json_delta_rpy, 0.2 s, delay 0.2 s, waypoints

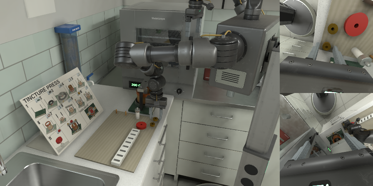R 316 -21 1386, 0 0 -100, 0 100 0, 110. L 398 177 943, 0 0 -100, 94 35 0, 44. Base. Camera -175 1094 1650, 53 -71 -46, -80 -60 0

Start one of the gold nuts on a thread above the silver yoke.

{"right": {"position": {"x": -0.1, "y": -0.2, "z": 0.0}}, "left": {"position": {"x": -0.2, "y": 0.2, "z": -8.5}, "rotation": {"roll": 0.0, "pitch": -0.1, "yaw": -0.1}}, "base": {"forward": 0.0, "left": 0.0, "turn_left": 0.1}}
